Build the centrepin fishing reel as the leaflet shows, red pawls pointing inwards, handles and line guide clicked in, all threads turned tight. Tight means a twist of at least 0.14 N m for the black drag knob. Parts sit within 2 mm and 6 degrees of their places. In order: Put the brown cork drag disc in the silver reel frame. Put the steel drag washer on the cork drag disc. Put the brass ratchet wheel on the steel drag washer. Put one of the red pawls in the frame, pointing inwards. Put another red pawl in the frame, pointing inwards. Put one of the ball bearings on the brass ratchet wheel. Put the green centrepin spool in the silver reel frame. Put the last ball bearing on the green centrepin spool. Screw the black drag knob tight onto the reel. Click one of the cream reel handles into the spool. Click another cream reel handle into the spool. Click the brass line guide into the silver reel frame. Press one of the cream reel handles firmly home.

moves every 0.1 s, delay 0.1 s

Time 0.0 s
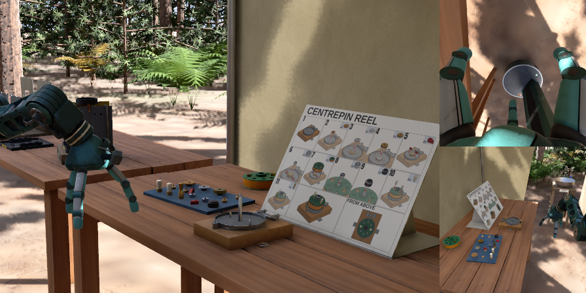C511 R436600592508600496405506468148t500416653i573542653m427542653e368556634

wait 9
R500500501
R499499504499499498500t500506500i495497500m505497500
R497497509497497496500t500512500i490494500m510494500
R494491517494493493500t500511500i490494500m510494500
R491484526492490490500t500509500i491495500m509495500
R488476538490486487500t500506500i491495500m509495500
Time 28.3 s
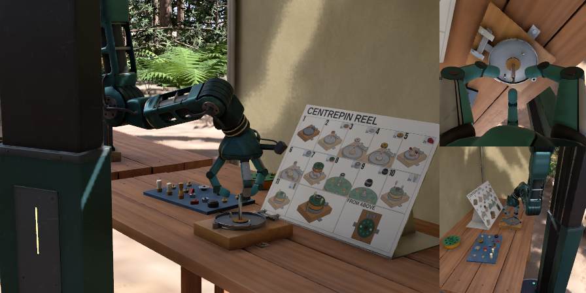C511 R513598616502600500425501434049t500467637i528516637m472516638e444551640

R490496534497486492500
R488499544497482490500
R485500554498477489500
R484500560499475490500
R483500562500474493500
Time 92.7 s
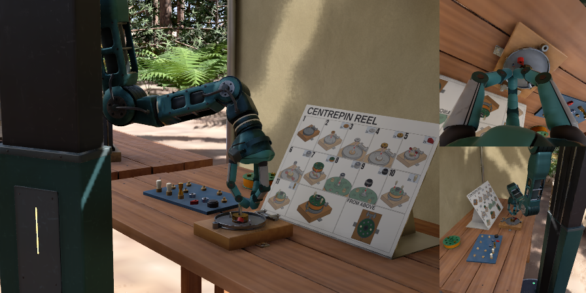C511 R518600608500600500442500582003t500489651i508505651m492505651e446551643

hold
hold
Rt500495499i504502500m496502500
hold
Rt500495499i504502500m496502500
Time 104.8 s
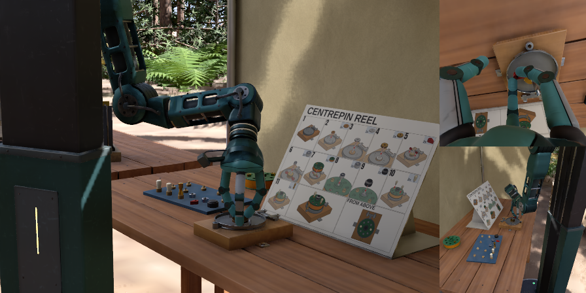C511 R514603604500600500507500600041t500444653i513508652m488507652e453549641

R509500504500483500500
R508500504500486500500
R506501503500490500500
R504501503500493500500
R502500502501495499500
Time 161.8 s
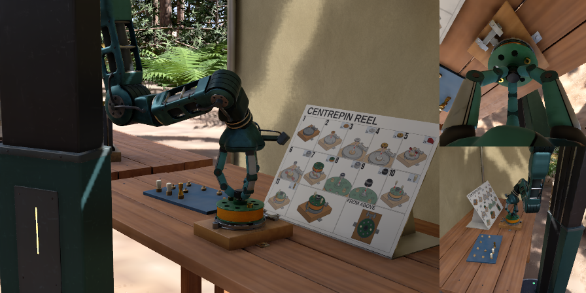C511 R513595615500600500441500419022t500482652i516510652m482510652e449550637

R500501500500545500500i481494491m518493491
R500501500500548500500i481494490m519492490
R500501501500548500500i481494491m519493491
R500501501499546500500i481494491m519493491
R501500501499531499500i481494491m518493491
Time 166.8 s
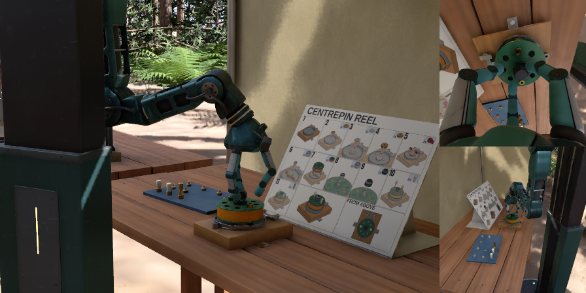C511 R514595619500600500400500510043t500472652i530517654m477513652e438552645

R491500486i495497499
R500501471i498499500
R500502464t500502500
R505502478t500506499
R516499500
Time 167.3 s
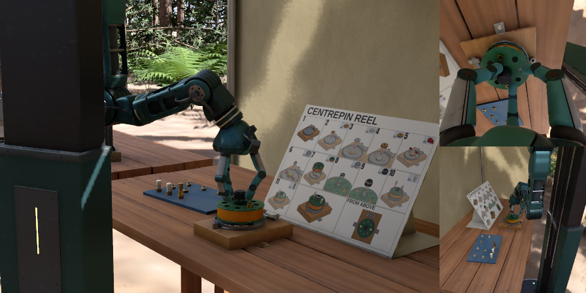C511 R510595610500600500400500510038t500472653i523513652m477513652e436552646

R525498514t500501500
R532498516t500499500
R518500515t500499500m506497498
R493501514
R480501505m501500500
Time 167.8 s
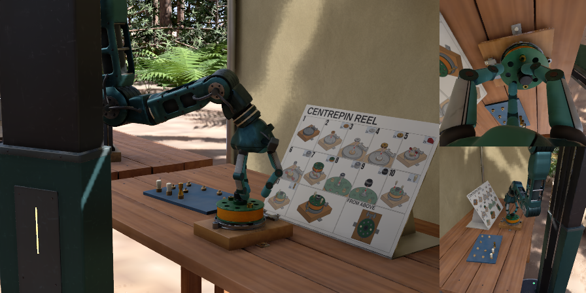C511 R519595616500600500400500510038t500473652i524514653m477514652e443551643

R479501497
R487500496
hold
R502501500
hold
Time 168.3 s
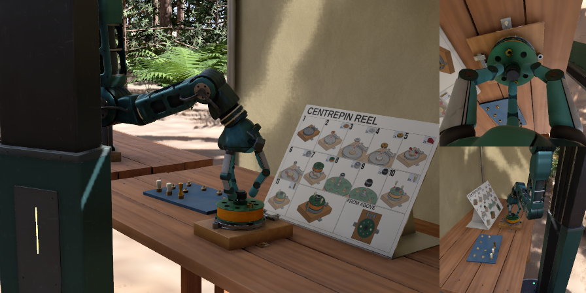C511 R513595616500600500400500510038t500473652i523514653m477513653e438552645

hold
hold
R497499500
R497499500
hold
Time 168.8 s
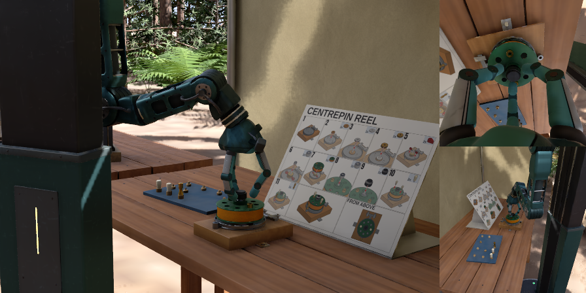C511 R513595615500600500400500510038t500473652i523514653m477513653e438552645

hold
hold
hold
R493499515
R488499524
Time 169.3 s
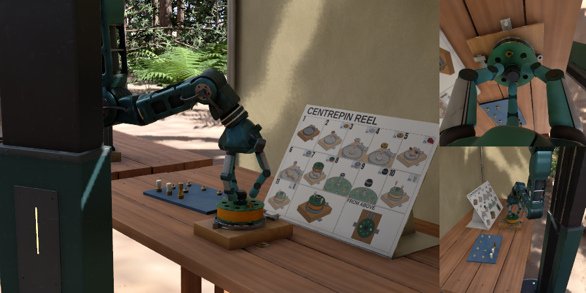C511 R513595615500600500400500510038t500473652i523514653m477513653e437552645

R490500507
R495500482
R498500468
R498500466
R506501484t500506499
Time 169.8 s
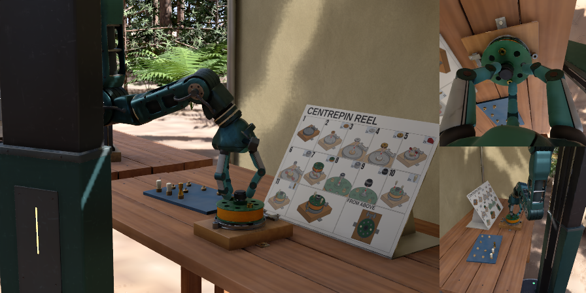C511 R509595613500600500400500510040t500469653i523513653m477513653e435552646

R520499504
R528500514t500501500
R530499515
R511500514m505497498
R487501515m502499499
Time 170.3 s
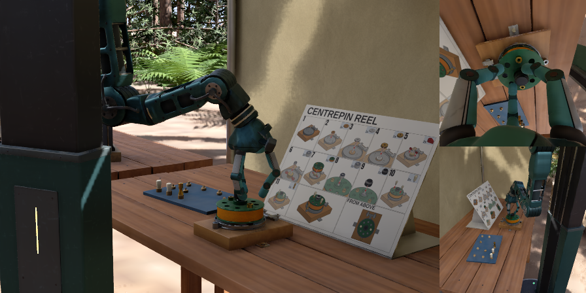C511 R519594615500600500400500510038t500473653i523513653m476514653e443551643

R473500517
R470500519
R481499503
R493500482
R499501469
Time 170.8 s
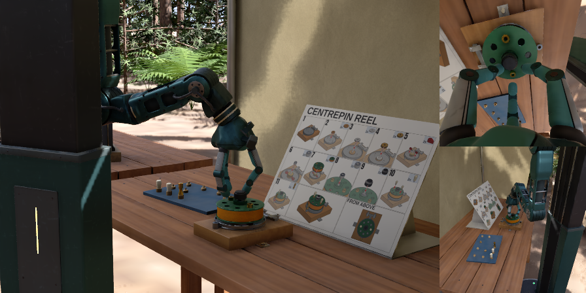C511 R509594620501600500400501510038t500472653i524514653m477513652e433552647

R500502464t500503499
R506501482t500506498
R518499502
R526499514
R530499516
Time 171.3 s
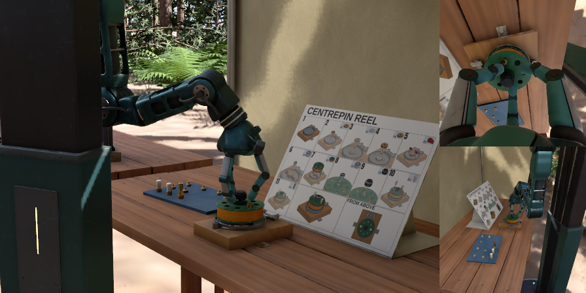C511 R513595611500600501400499509041t500473652i523514653m472516653e439551644

R513500515t500499500m505497499
R489501515
R474500517
R469500519
R479500504i493496498
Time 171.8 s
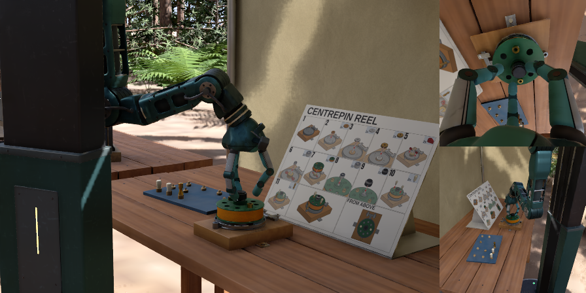C511 R513595619500600500400500510041t500472652i528516654m477513652e437552646

R493500482i497498499
R500501469i499500500
R500501464t500504500
R506501482t500507499
R518499502
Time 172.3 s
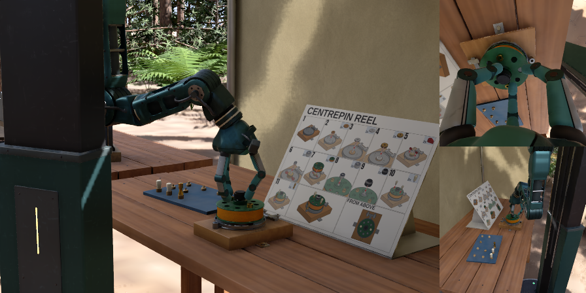C511 R510595610500600500400500510038t500472653i523513653m477513652e436552646

R526499515t500501500
R531499516t500499500
R513500515
R489501515
R474500517
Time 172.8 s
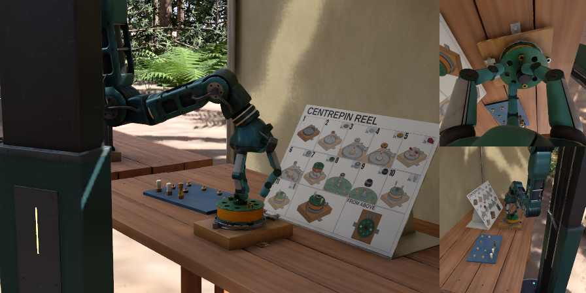C511 R519594616500600499400500510039t500473653i525514653m476514653e442551643

R469500519
R479500504i493496498
R492500482i497498499
R500501469
R500502464
